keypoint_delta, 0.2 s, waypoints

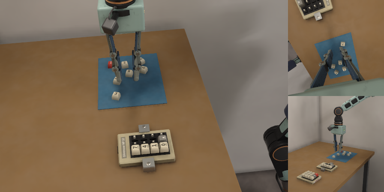R -63 515 693, 0 100 -1, -100 0 -5, 27. Base. Camera 590, -3 65 76, 100 4 0

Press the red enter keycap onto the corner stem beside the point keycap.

R475510558498500502498500503 B500500500
